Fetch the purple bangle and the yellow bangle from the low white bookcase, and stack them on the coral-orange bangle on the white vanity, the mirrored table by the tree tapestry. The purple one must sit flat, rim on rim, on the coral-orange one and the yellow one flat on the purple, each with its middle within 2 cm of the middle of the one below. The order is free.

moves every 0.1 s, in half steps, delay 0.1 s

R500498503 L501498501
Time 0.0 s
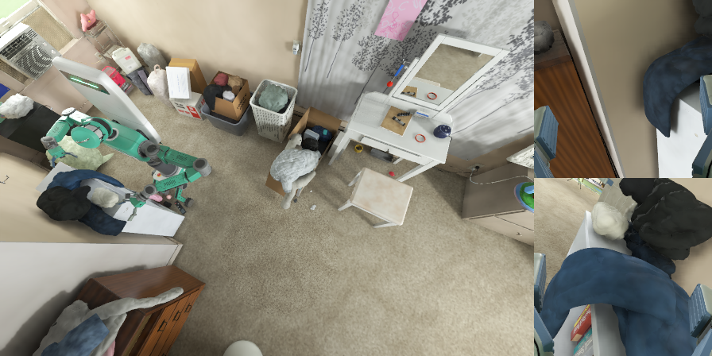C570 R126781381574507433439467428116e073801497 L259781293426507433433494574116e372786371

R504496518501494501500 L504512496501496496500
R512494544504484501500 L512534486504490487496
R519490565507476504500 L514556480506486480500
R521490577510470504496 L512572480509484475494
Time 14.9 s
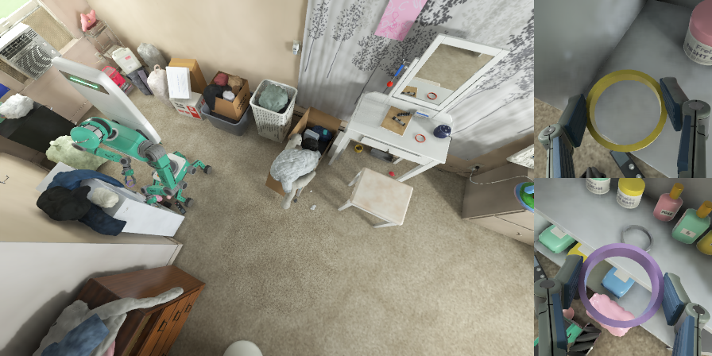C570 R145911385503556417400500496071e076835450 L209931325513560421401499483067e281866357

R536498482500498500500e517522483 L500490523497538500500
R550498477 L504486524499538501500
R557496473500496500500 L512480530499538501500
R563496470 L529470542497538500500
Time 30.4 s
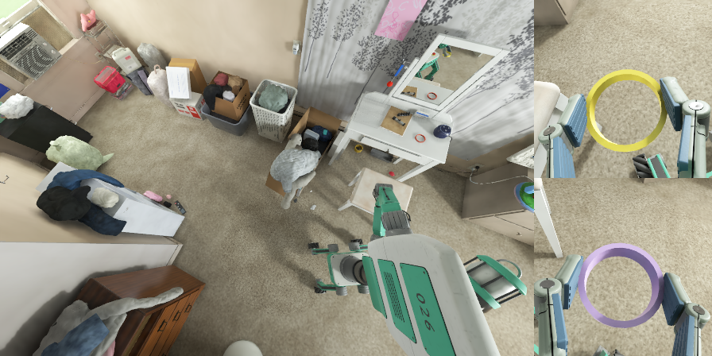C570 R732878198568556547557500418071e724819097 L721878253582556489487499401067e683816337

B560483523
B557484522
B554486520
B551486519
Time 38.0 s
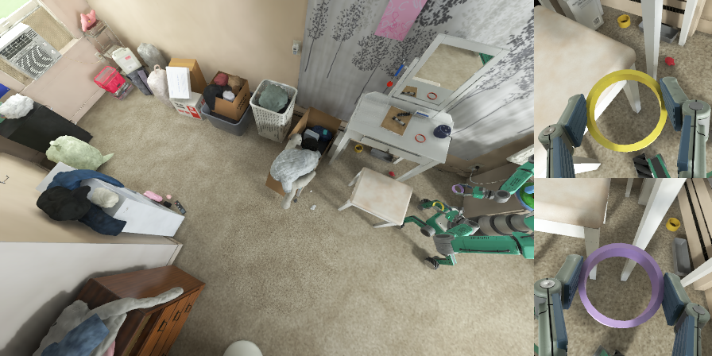C570 R856878362428556541550501587071e952819394 L811878328475556579595499531067e752816256

hold
hold
hold
hold
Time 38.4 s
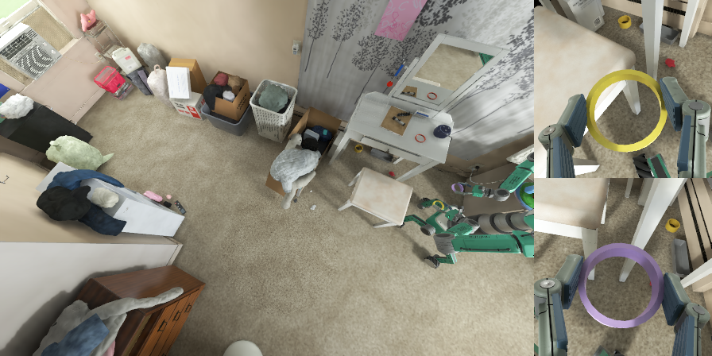C570 R856878362428556541550500587071e952819395 L811878328474556579595499531067e752816256

hold
R488468517500502500500 L498478518
R473438532500504500500 L492460535
R462418545499504499500 L489446552497502500500
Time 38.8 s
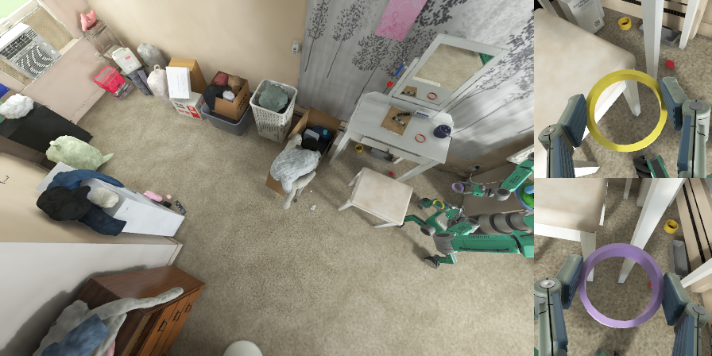C570 R853872366429556542551500586071e951816398 L810874332474556579595499531067e751815258

R461412549499506499500 L488440556
R459406550499506499500 L489434561
R458408549499506499500 L489434561499500499500
R457406550500506500500 L489434561497500500500
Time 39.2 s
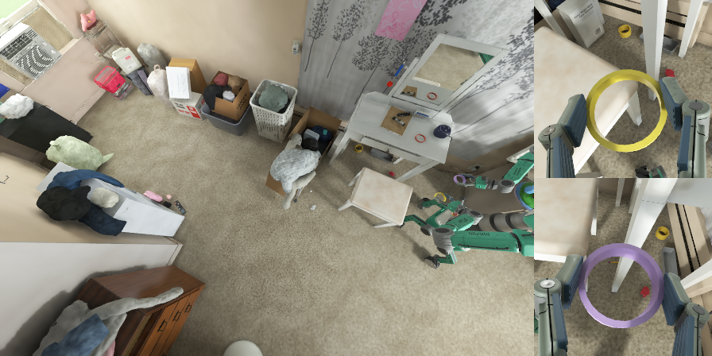C570 R845854376431557544554501584071e946808406 L808862344475557578595499531067e748810266

R458406552500506500500 L489436561
R459408550500506497500e473456532 L488436559499502501500
R458406549 L488434559
R458408549500506500500 L488434559499502499500
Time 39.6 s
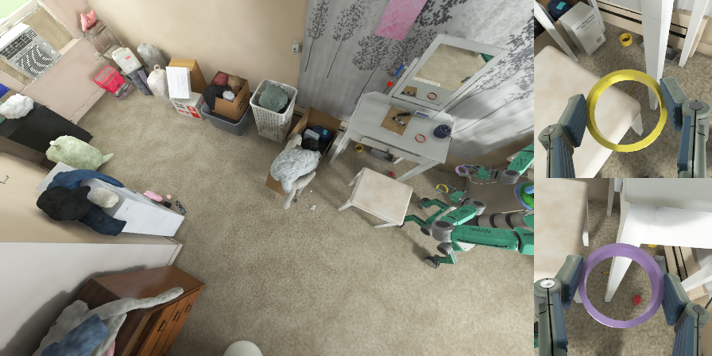C570 R836835387434559547557500582071e939798412 L805849357476558578596500530067e745804275

R458410552500506500500 L489436561e492472541
R454418559499506499500 L489436561497500500500e494470542
R446428566499506499500 L488434559e495468544
R439446572499506499500 L488434559499502499500
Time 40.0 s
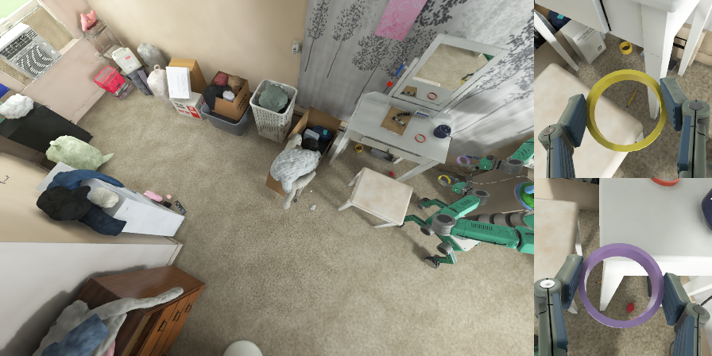C570 R825818400436560549561500579071e932787417 L802836370476559577596500529067e743797284

R435464579500506500500 L489436558499502499500
R432478582500506500500 L490436559
R431488584500506500500 L489436558499500501500
R431494584499506499500e452488493 L489442552
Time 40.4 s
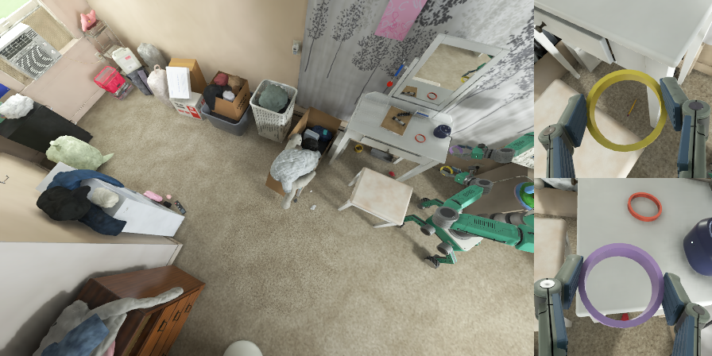C570 R811814417439561551565500576071e923781418 L799823383477560576596500528067e743789293

R431496584500506500500e449492491 L491448545499502499500
R432504585500506500500e446492488 L492456538499502499500
R433510584e442496483 L497462531
R438516577500502500500 L498476518
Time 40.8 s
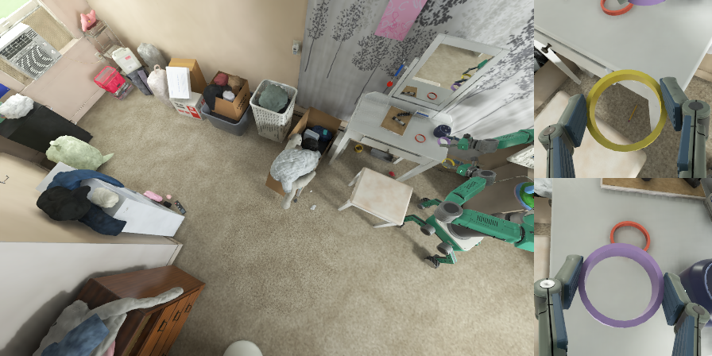C570 R796814435442562553568500574071e912778416 L797814391478561576596500528067e743783298

R444522568
R454524556
R465522545
R483512525
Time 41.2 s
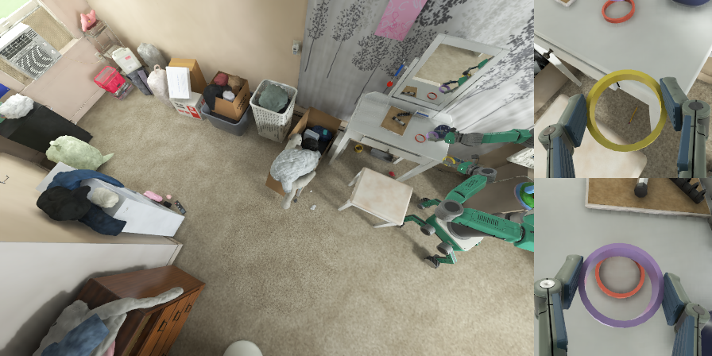C570 R785819448442562553568500573071e901778412 L797813392478561576596500528067e743782299

hold
hold
R504500499
R501502501
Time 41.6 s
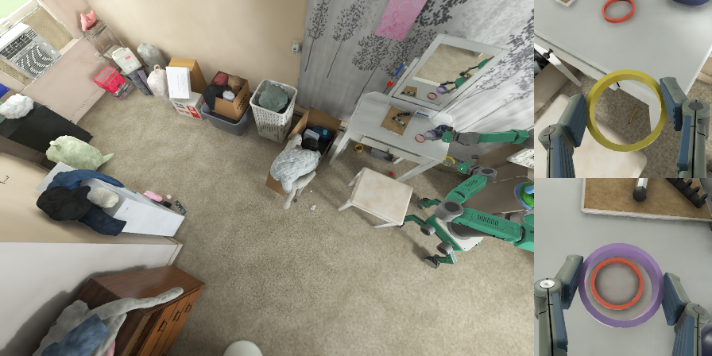C570 R784820449442562553568500573071e900778411 L797813392478561576596500528067e743782299

R496518507
R488534514500502500500
R487544515
R487542512500500500500
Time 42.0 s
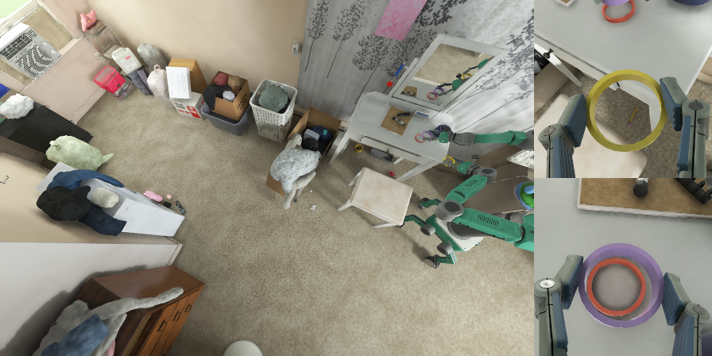C570 R782827451443562554569500573071e896780408 L797813392478561576596500528067e743782299

R493536507
R499528504500500500500
R501520501
R503514500
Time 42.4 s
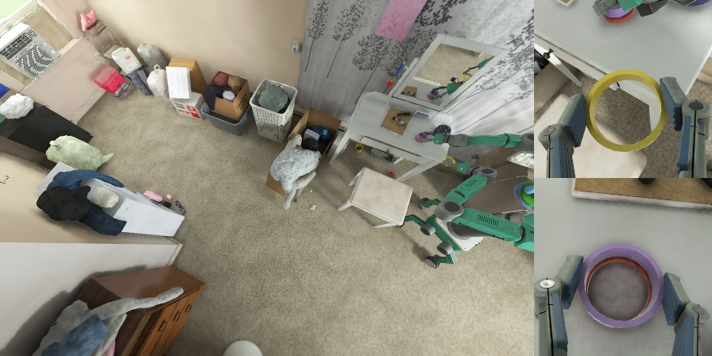C570 R780834453443562553568500573071e893783405 L797813392478561576596500528067e743782299

R504506499
R504502499500500500517
hold
hold
hold
